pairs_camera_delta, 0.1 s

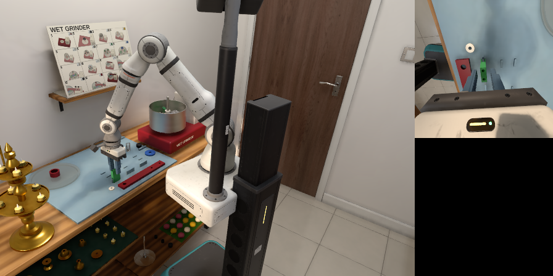R -411 141 1332, -6 89 46, -82 -30 48, 30. Base. Camera 1611, 6 -89 -46

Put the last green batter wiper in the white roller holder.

position x=-1 y=+7 z=+4 | base forward=+0 left=+0 turn_left=+0.0
